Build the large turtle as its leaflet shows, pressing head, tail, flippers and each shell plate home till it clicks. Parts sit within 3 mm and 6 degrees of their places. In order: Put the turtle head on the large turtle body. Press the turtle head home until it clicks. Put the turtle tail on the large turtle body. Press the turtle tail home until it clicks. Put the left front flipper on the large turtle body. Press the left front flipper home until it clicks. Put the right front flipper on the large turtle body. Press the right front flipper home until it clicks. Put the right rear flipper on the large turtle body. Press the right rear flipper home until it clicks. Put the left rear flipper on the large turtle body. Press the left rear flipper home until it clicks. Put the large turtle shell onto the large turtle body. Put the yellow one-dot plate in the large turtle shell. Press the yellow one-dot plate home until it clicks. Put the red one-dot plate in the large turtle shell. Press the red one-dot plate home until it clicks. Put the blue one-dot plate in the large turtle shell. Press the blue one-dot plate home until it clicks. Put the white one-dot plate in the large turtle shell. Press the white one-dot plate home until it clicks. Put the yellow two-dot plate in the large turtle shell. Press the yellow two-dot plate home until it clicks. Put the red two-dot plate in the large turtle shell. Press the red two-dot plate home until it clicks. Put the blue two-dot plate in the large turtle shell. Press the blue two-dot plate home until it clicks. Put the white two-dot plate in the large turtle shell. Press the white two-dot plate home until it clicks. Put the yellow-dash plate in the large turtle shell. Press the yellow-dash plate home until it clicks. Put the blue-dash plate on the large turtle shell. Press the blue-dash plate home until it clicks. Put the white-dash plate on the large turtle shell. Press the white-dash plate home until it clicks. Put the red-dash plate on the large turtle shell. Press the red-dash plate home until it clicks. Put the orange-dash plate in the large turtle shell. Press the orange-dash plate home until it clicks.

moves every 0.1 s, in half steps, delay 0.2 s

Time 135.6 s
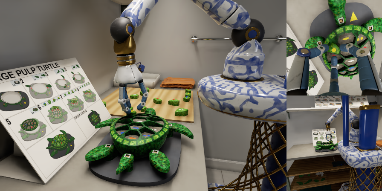C517 R490555405508600503552498414031t500476646i520512647m480512647e534446449

R501494502499500503500t500504500i496497500m504498500
R503490501498500507500
R502490499499500509500t500504500i496497500m504498500
R501496497498500507500t500504500i495497500m504498500
R499502498496500508500t500504500i495497500m504498500
R500504500498500507500t500504500i495497500m504497500
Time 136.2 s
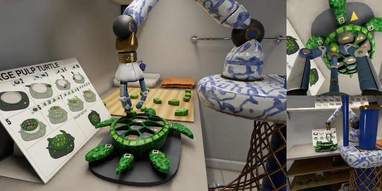C517 R490554405504600502552499415023t500480646i517509647m483510647e536443449

R500502500499500504500t500504501i495497500m504497500
R500502500t500504501i495497500m504497500
R501504502t500505500i495497500m505498500
R501506502t500506500i495497500m505498500
R500512500t500506500i495497500m505498500
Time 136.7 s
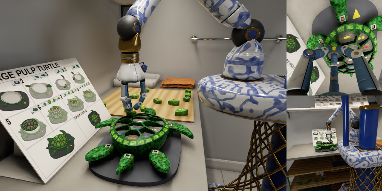C517 R490555405500600500552500415009t500487647i510505647m489506647e537442449

R500520500t500505500m505497500
R502526499t500502499i498499499m502499499
R501532502t500505497i493497497m506497497
R501532502
R499528503
